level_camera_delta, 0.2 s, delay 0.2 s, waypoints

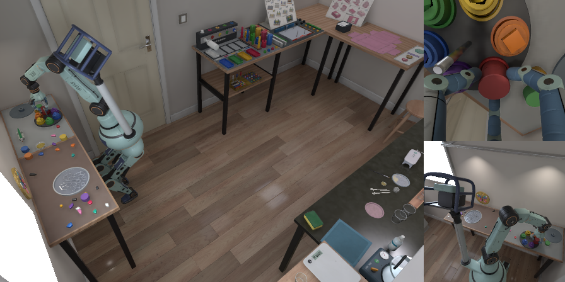R -1204 1353 1645, 0 100 0, -82 0 58, 42, tips 0 -29 146, 25 13 146, -26 15 146. Base. Camera 1411, 1 71 70, 100 -1 0

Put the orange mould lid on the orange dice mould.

R498478499500500500521t500490500i510507500m491505500 B501500500
